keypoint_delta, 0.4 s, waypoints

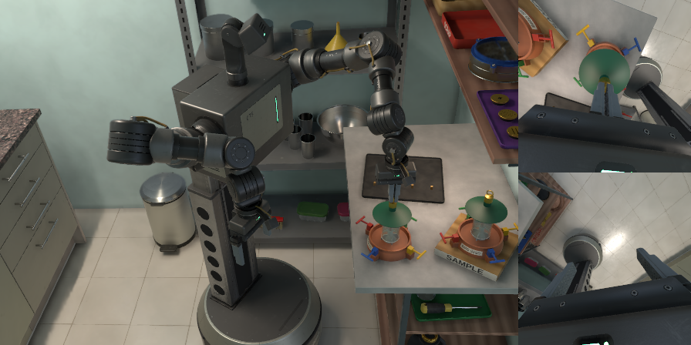R -103 1003 959, 0 100 0, -58 0 -82, 110. L 313 1110 1223, 0 100 0, -100 0 3, 3. Base. Camera 1321, -6 62 78, 100 9 0

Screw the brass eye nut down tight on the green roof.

R501500499 L501500500504500499495500499 B500500500
